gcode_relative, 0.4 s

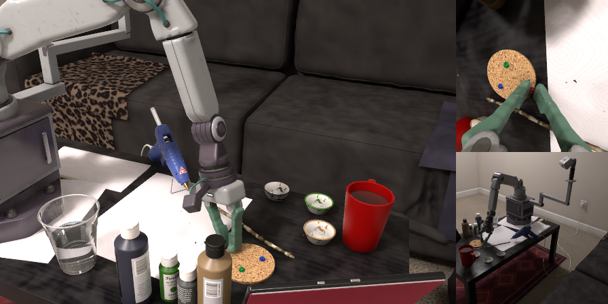R 472 81 17, 26 -12 -96, -87 40 -29, 8. Camera 678 -470 502, -33 83 -45, 92 38 3

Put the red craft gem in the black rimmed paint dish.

G91 G1 X1.7 Y16.0 Z25.2 A-2.4 B-0.6 C7.0 S8.3
